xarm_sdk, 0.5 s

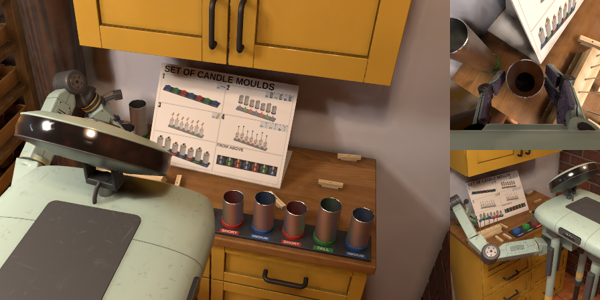R 746 219 77, 29 -50 -82, -87 -50 0, 74. Camera -478 -339 1017, 78 16 -60, 22 -97 3
arm.set_servo_cartesian([745.8, 219.4, 77.2, 179.9, -35.1, -59.8])
arm.set_gripper_position(527)

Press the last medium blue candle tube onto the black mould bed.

arm.set_servo_cartesian([745.5, 219.2, 76.8, 179.8, -35.1, -59.8])
arm.set_gripper_position(286)
